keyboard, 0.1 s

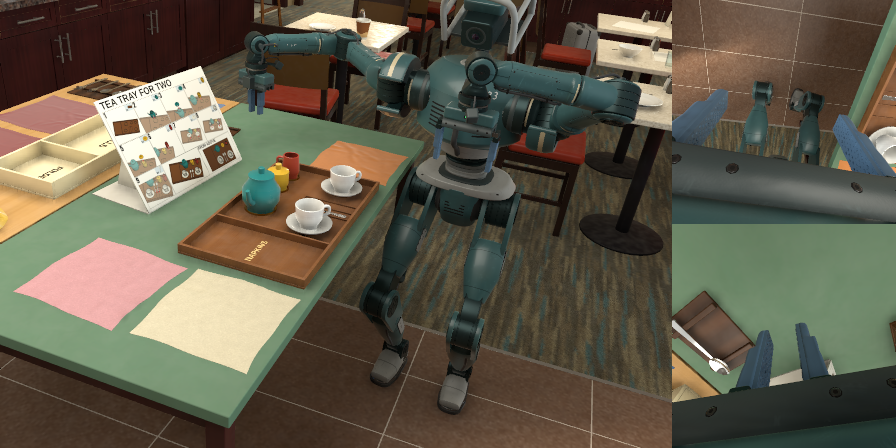R -200 693 1927, 1 100 -1, 81 -2 -59, 25. L 331 550 1306, 0 100 0, -90 0 44, 110. Base. Camera 810, 4 49 87, 100 -8 0

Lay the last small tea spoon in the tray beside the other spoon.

R> a18 f5 w8 q3
